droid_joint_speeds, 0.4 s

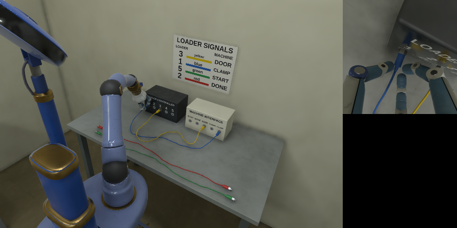R joints -43 32 -17 84 -9 43 131, 608 266 78, 45 -3 -89, -8 -100 -1, 15, tips 0 -20 145, 10 7 144, -10 9 143. Torso joints 394. Base. Camera -400 -539 874, 72 43 -55, 53 -85 3

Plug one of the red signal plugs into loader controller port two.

[0.00, -0.38, 0.16, 0.37, -0.03, -0.13, -0.43, 0.76, 0.000, -0.012, 0.003, 0.023, 0.010, 0.008, -0.027, 0.009, 0.007, 0.000, 0.000, 0.000, 0.000]
